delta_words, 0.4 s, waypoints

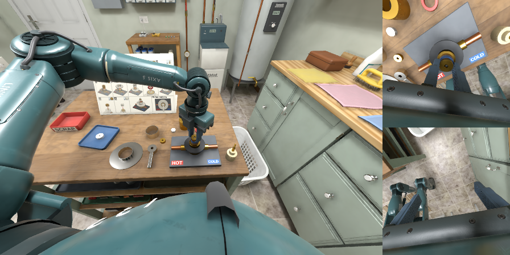R 480 214 123, 0 100 0, 99 0 -17, 110. L 14 367 314, -1 100 0, 74 0 -67, 27. Base. Head 10 46. Camera 470, 0 72 70, 100 0 0

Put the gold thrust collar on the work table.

R right 0 L left 2 up 14 away 2 close 26 B500500500
